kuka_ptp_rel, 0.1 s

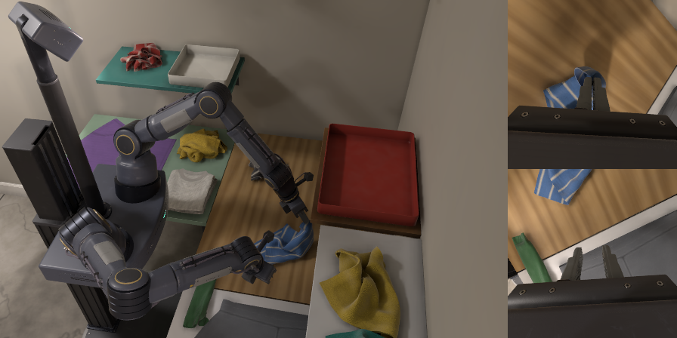R joints 36 59 57 91 -61 55 -28, 549 -145 931, 14 33 -93, 92 -39 0, 30. L joints -10 59 -6 79 -45 24 72, 658 134 882, 44 0 -90, 46 -86 22, 2. Torso joints 568. Base. Camera 681 -927 2154, -13 70 -70, 99 16 -2

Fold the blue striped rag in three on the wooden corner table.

R: PTP_REL {A1 -1.02, A2 -0.04, A3 -0.68, A4 -0.58, A5 -0.24, A6 0.68, A7 0.97}
L: PTP_REL {A1 0.99, A2 1.63, A3 0.73, A4 -2.26, A5 0.26, A6 0.24, A7 -1.29}
L: GRIP(4.0)
